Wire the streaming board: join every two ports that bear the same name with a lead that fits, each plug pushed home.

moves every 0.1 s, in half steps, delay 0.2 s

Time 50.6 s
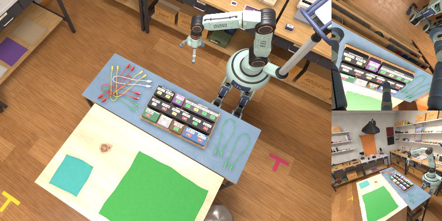C567 R549835492500600500588500452142t500418647i571541647m429541647e633755481

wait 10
B500499500
B500497500
B500493499
B501490499
B501486499
B501483499
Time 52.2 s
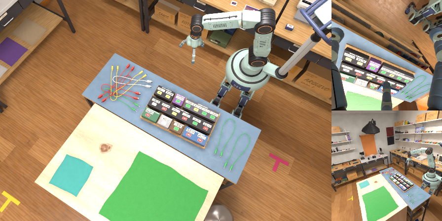C567 R548835492499600500588501452142t500418647i571541647m429541647e632755481

B500480499
B501478498
B501475498
B501472498
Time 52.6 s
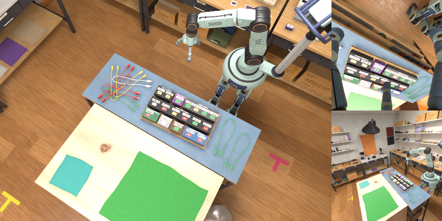C567 R542835495499600500587500451142t500418647i571541647m429541647e625755485

B501469498
B501467497
B501466497
B502464497
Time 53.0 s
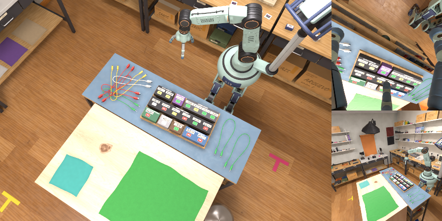C567 R531835502499600500587500451142t500418647i571541647m429541647e615755490

B502463497
B502462497
B501461497
B501461497
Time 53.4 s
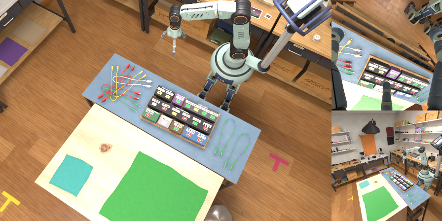C567 R517835510499600500587500450142t500418647i571541647m429541647e601755497

B501461497
B502461497
B502461497
B502462497
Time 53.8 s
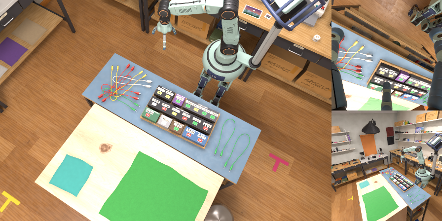C567 R502835519499600500586500449142t500418647i571541647m429541647e586755505

B501463497
B501465497
B501466497
B501467498
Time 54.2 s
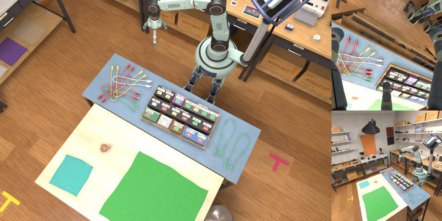C567 R487835527500600500586500449142t500418647i571541647m429541647e571755513

B501470498
B501472498
B501475498
B501478498
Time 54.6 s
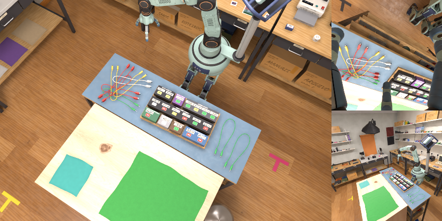C567 R475835535500600500585500448142t500418647i571541647m429541647e559755520

B501481498
B501484499
B501487499
B501490499
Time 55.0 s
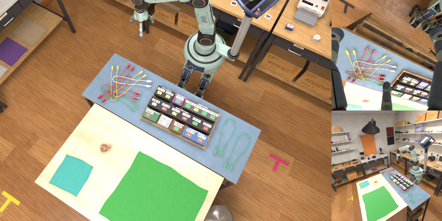C567 R467835540500600500585500447142t500418647i571541647m429541647e550755525

B500493499
hold
hold
hold
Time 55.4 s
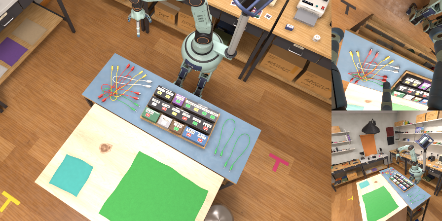C567 R463835542500600500585500447142t500418647i571541647m429541647e546755527

hold
hold
hold
hold
